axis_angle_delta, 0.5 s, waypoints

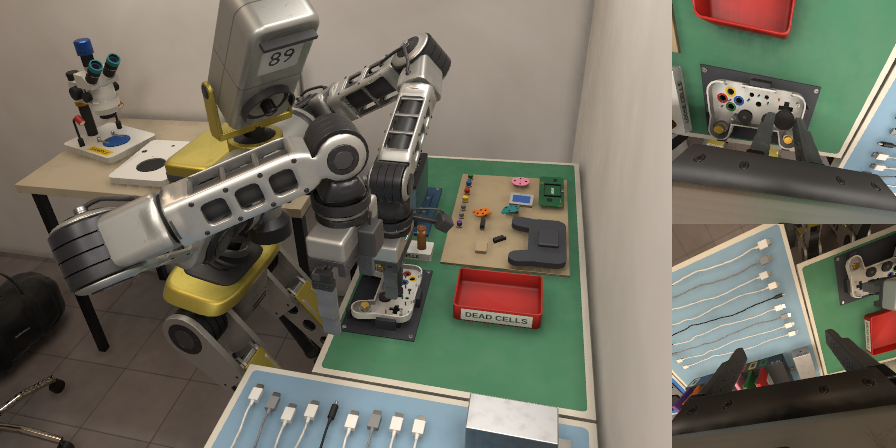R 354 -317 247, 0 0 -100, 0 100 0, 110. L 330 -87 74, -1 0 -100, 6 -100 0, 27. Base. Camera 607 -848 738, -37 75 -54, 92 39 -9

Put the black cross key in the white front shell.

right position: 0.0 0.0 0.0
left position: 0.0 -0.3 -1.1; rotation: -0.05 -0.05 1.00 0.5; gripper: 2.3
